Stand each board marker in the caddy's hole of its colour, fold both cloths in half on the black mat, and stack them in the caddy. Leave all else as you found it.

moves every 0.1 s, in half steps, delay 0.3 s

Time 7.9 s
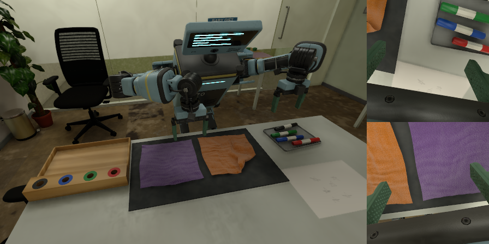C534 R505614396501600500403500474110e435572429 L606599423500600499597500524110e650562485

hold
R500494500e501510496 L500494500e503514495
R500478500e506522492 L498480501e502524485
R500462500e510522491 L501462502e499522482
R500452500498500501500e514512492 L500450500e492512479
R501450502e517506495 L500448500499500498500e488506480
R500450500e518496497 L500450500e487496483
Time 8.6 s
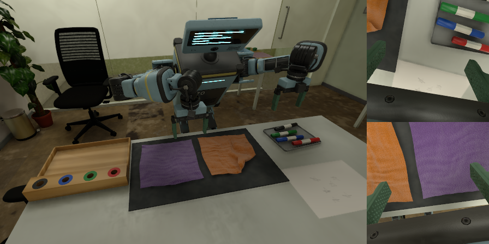C534 R505609396501600500403501474110e436575427 L606594423499600499597501524110e650565482

R499454498e518494497 L500456500500500500500e492482492
R500462500e518494497 L499464498e495470497
R500476500e509488502 L501474498e497468503
R502490499502500499500e503488503 Le497482505
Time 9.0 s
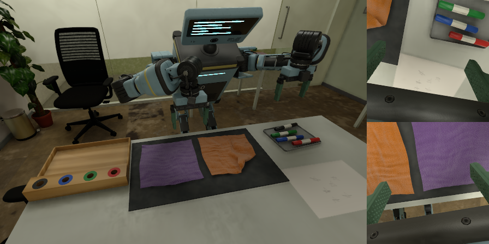C534 R505598396501600499403500474110e440575426 L606584423500600499597500524110e648564479

L500500500
R500502500 L500504500
hold
hold
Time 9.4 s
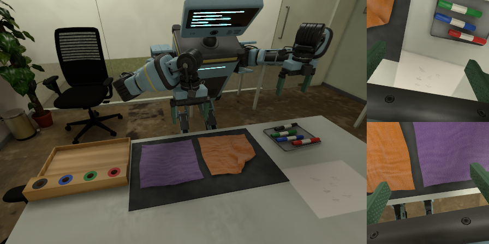C534 R505596396501600500403501475110e441573427 L606581423500600499597500524110e648560479

R498500515e488492503 L510500512500498500460e514492515
R494504533e474482509 L520502528500496500460e529482536
R490506563e457470518 L537504550498492499460e543474559
R487510587e445462526 L549508565498490499460e553468581
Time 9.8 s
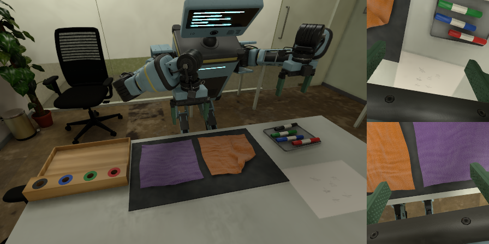C534 R504596397501600500403501475110e440573427 L607581424500600499597500524101e649559480

R484512600500500500500e444456530 L557510578498488499463e558474598
R483512604e448454531 L560510583498488499500e554492599
R483512602501502502500e459470526 L560512583498488499500e547508595
R485512595e472488518 L562512581498488499500
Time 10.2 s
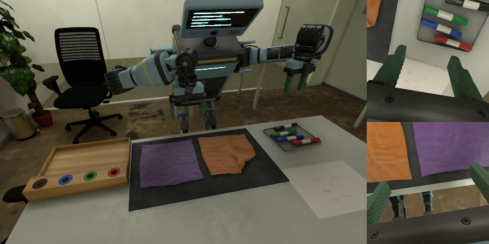C534 R502598413500600499403500474110e429565432 L617583436501600497595500531044e659554497

R489510574 L560512581498488499500
R492504548 L560510583498488499500
R496502524 L562510582497488497500
L562510582497488497500
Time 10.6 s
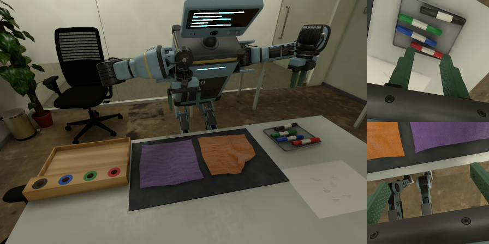C534 R498600433499600499403499475110e423561436 L630585454503600495592500540036e669557518

L562512581498488499500
L562512581498488499500
L560510583499488498500
L560510583499488498500
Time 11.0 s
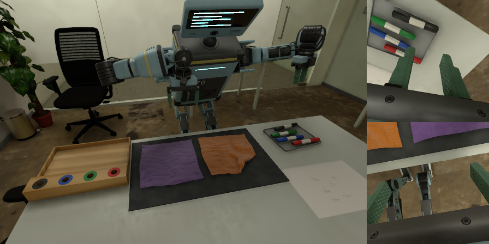C534 R498600436500600500403500475110e422561437 L643588472505600492588500548036e672565539

L560512581497486497500
L562512582497486497500
L562512582498488499500e466522596
Re501496502 L562512582498488499500e456504597
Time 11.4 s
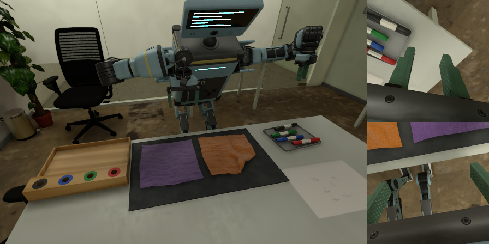C534 R498600436500600500403500475110e422561437 L656590489507599491583499556036e669573561

L560510583497488497500e446488598
L560510583497488497500e439476596
L559510579497488497500e437462582
L553508572498488499500e440456568
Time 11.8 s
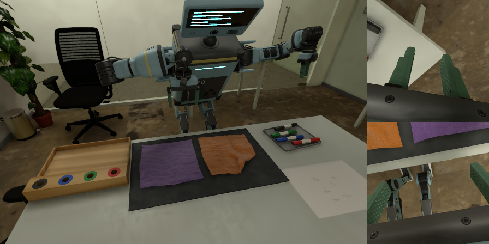C534 R498601436500600500403499475110e422561437 L670593507509599489577500563036e660575582

L540506555499492498500e451456549
L526504534499496498500e467466530
L512502515499498498500e485486512
L505500505e493494506
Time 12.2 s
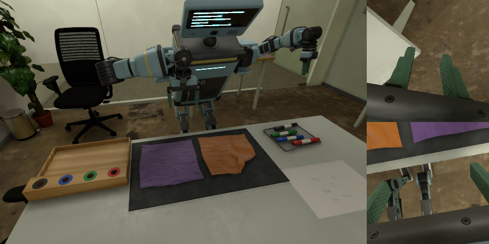C534 R498600436500600500403499475110e422561437 L681595522511599488572500569036e648566597

Le500500500
hold
hold
hold
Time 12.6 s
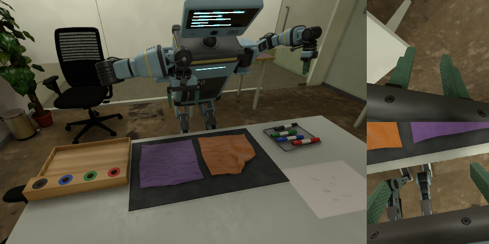C534 R498600436500600500403499475110e422561437 L683595524512599488572500570036e645564598

B501498499
B502495498
B503491496
B504488494
B506484492
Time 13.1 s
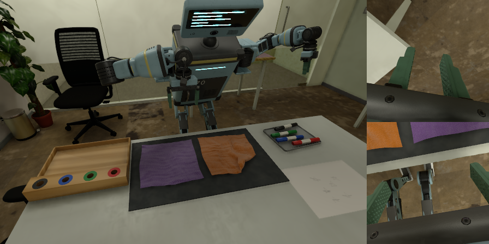C534 R498600436499600500403499475110e421561436 L682595524512599488572500570036e645564597

B507481490
B508478489
B509475487
B510472486
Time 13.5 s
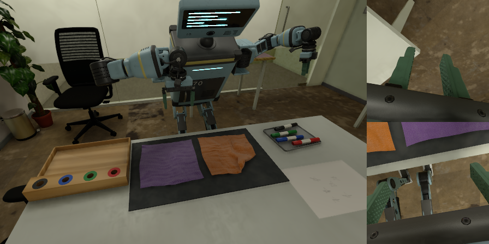C534 R490600433499600500403499477110e413561435 L677595517512599487573500568036e640564591

B510470485
B511468484
B512466483
B513464482
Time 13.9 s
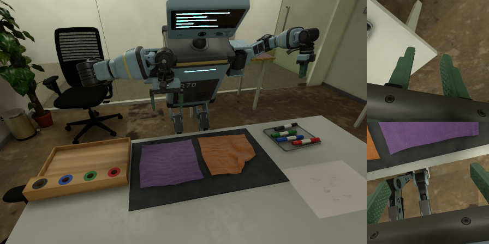C534 R476600428499600500402499481110e399561433 L666595505511599487576500565036e632564579

B513462481
B513461481
B513461481
B514461480
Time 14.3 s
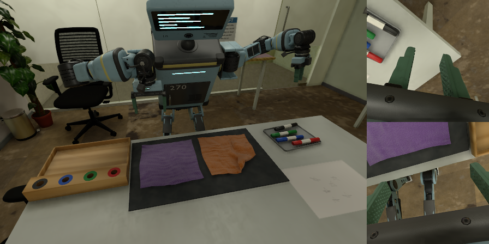C534 R457600421499600500401499486110e379561431 L651595489511599486579500561036e620564564

B514460480
B514460480
B513461481
B513462481
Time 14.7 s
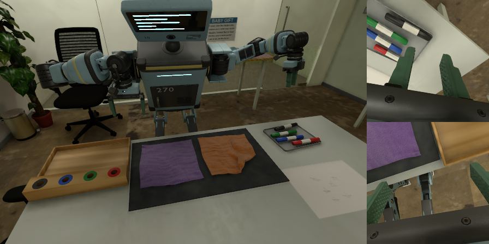C534 R435600416499600500400499492110e358561430 L632595472510599486582500557036e606564549

B513464482
B512465482
B511467483
B511469485
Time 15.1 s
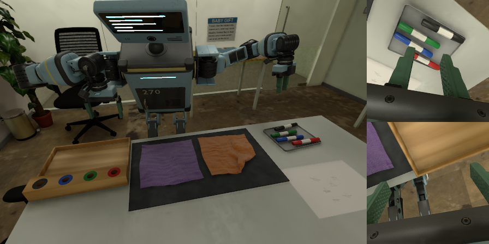C534 R413600412499600500400499498110e337561430 L613595456509599485586500552036e592564535

B510472486
B509474487
B508477488
B507480490
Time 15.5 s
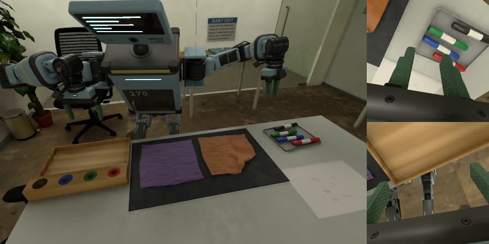C534 R395600409500600500400500503110e320561431 L596595444508599485588500548036e580564524

B506484492
B505487494
B504490495
B502494497
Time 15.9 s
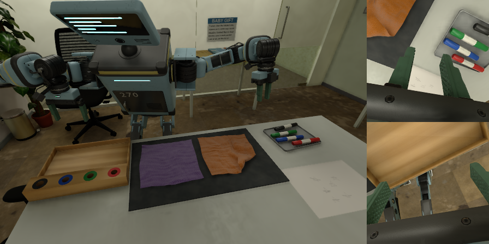C534 R382600408500600500400500506110e309561432 L585595435508599485590500545036e572564517

hold
hold
hold
hold
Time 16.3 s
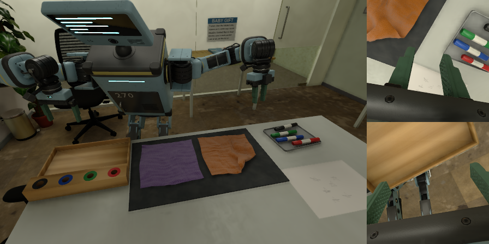C534 R377601407500600500400500507110e305561432 L580595432508599485590500543036e569564515

hold
L507504502500494500496
L516508506500488500500
L525514510499480498500
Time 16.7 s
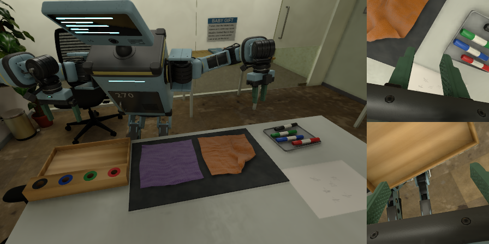C534 R377600408499600500400499507110e306561432 L581595433508599485590500543036e569564515

L535520513499472498500
L542524517499466498500
L545524519499464498500
L544524517499462496500e496502507
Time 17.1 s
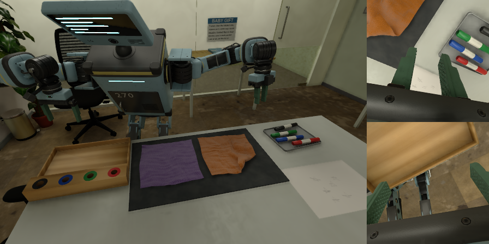C534 R377600408499600500400499507110e306561432 L585597434510598485585499553032e568563516

L544524517499462496500
L546524516499464498500
L547524518499464498500
L544526517499464498500
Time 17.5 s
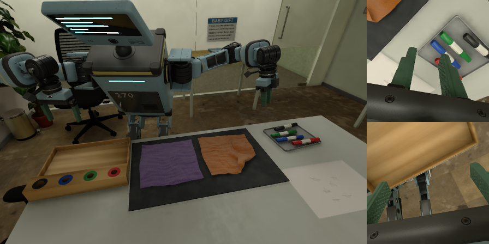C534 R377600408499600500400499507110e306561432 L594603438515598488567499574032e567563518

L545526519499464496500
L542524517499464496500e503506497
L544524517499464496500
L544524517499464498500
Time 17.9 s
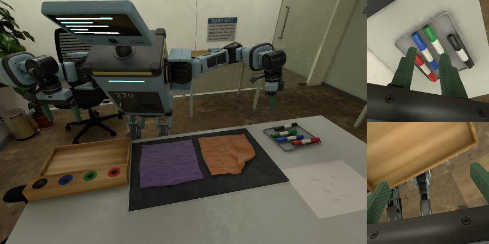C534 R377600408499600500400499507110e306561432 L604608441518598492544499590032e567562518

L545526519499464498500
L545528519499464498500
L545532519499464496500
L547540518499462496500
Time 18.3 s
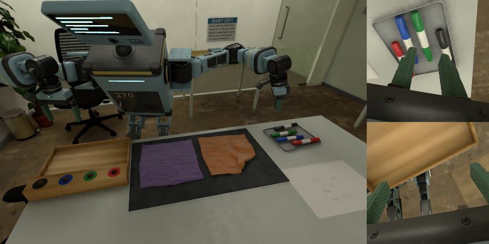C534 R377600408499600500400499507110e306561433 L613614445521598498519498598032e568563516

L549548520499464498500
L547554520499466498500e511516480
L545552519499468498500e511522480
L533538514499476498500
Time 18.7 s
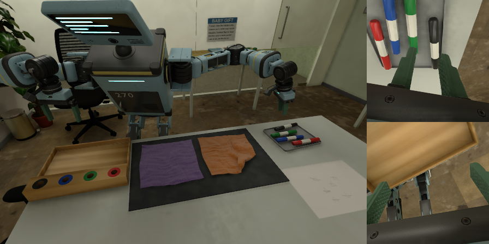C534 R377600408499600500400499507110e306561433 L623622449523597503491499600032e570564512

L521524509499484498500
L509512504499492498500
hold
L501500502
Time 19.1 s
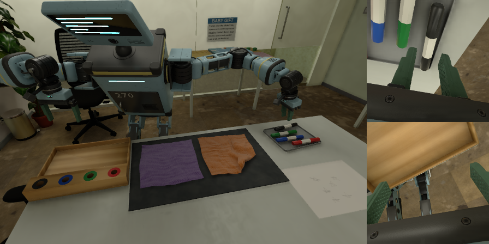C534 R377600408499600500400499507110e306561432 L632631453522597508471499596032e572567509

hold
hold
hold
L500508500
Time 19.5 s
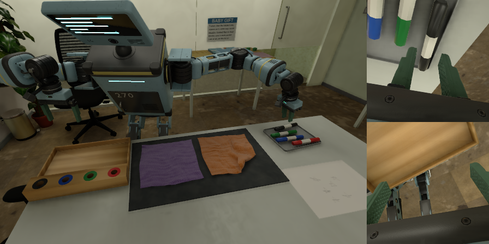C534 R377600408499600500400499507110e306561432 L633632453523597508468500595032e572568509

L498520501
L498532501
L499538502
L501536502
L500530500
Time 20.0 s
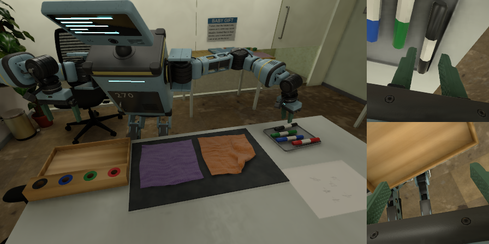C534 R377600408499600500400499507110e306561432 L632636453523597508468500595032e572568508

L500522500
L500514500
L501506498
L502502493
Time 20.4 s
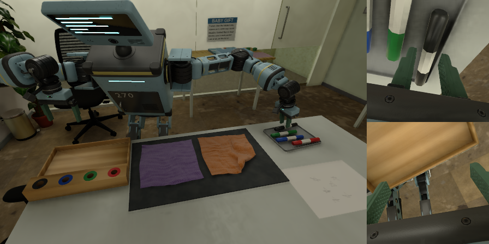C534 R377600408499600500400499507110e306561432 L632643453523597508468500595032e573569507

L502500491
L504500491
L504500491
L502500493
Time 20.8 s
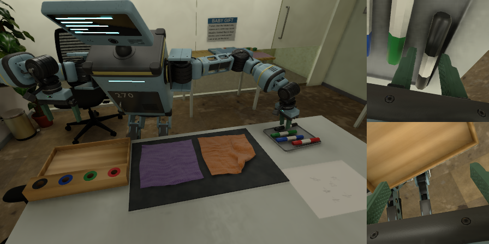C534 R377600408499600500400499507110e306561432 L633644452523597508468500595032e573570506

L501502496
L499506498
L500512500
L500516500
